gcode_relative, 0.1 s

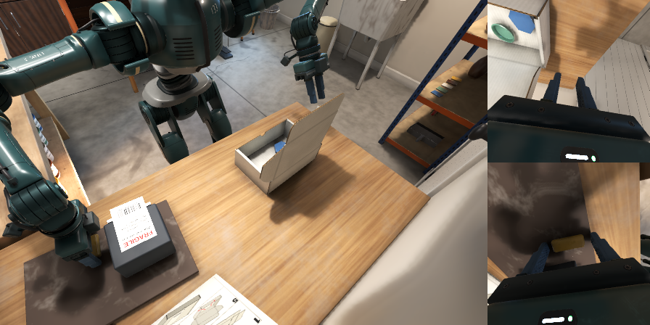R 393 -534 26, -1 -2 -100, -96 26 0, 80. L 467 203 157, 55 -2 -83, 4 100 0, 30. Base. Camera 761 -424 610, -43 45 -78, 67 74 5

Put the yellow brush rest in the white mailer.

T1 G91 G1 X-0.1 Y0.1 Z-0.4 A0.0 B0.0 C0.0 S43.9
